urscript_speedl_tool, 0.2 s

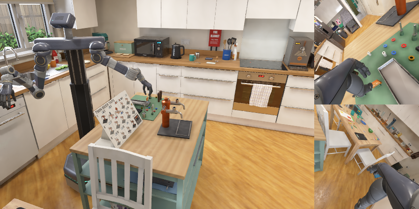R -1032 621 1381, 0 100 0, 20 0 -98, 96, tips 15 -12 123, 21 106 124, 4 106 125, -13 107 122, -28 104 102. L -99 784 1958, -1 100 -1, -94 0 34, 22, tips 15 -28 124, 23 -65 126, 6 -65 125, -10 -40 66, -21 -39 59. Base. Camera 877, 0 42 91, 100 0 0

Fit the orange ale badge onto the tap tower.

speedl(in_tool([0.000, 0.000, 0.000, 0.00, 0.00, 0.00]), a=5) # right
rq_move(0) # right
set_thumb([0.000, 0.000, 0.000]) # right
set_index([0.000, 0.000, 0.000]) # right
set_middle([0.000, 0.000, 0.000]) # right
set_ring([0.000, 0.000, 0.000]) # right
set_little([0.000, 0.000, 0.000]) # right
speedl(in_tool([-0.017, 0.011, 0.038, 0.04, 0.00, -0.05]), a=5) # left
rq_move(196) # left
set_thumb([0.000, 0.000, 0.000]) # left
set_index([0.000, 0.000, 0.000]) # left
set_middle([0.000, 0.000, 0.000]) # left
set_ring([0.000, 0.000, 0.000]) # left
set_little([0.000, 0.000, 0.000]) # left
set_base([0.000, 0.000, 0.00])
